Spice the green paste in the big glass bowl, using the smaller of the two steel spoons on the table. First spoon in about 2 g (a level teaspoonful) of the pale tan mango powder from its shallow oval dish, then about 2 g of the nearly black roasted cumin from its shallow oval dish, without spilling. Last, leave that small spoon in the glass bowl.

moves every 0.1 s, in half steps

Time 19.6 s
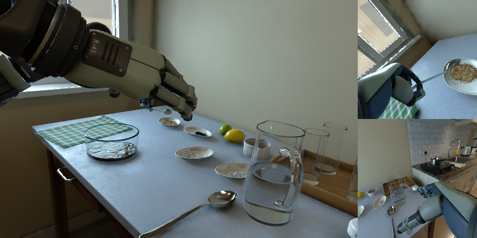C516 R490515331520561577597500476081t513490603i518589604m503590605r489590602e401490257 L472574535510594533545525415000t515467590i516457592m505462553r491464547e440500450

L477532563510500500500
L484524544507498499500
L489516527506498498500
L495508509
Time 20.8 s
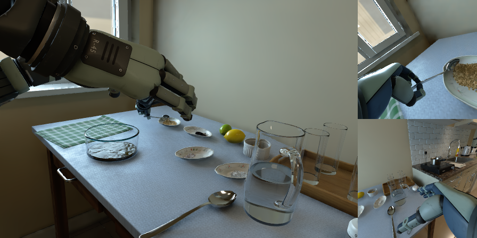C516 R490515331520561577597500476081t513490603i518589604m503590605r489590602e401490257 L470586543519591536547523415000t515467590i516458592m505462552r491464547e439509458

L507524484
L511510475
L514502470
L513500471
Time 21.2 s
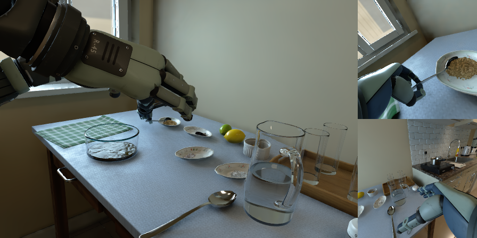C516 R490515331520561577597500475081t513490603i518589604m503590605r489590602e401490257 L472589539521591535547522414000t515467590i516458592m505462552r491464547e440510457

L514498473
L514498473
L514498473
L514498473
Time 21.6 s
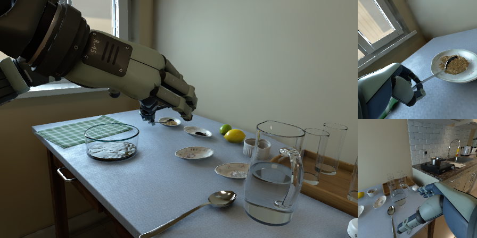C516 R490515331520561577597500476081t513490603i518589604m503590605r489590602e401490257 L476589533520591535547522415000t515467590i516458592m505462552r491464547e442510453

L512496474499500498500t501492496i502510492
L512496477495498494500t501496498i502507495
L507498484485496489500t500497499i501506496
L501500492479494484500e481480518
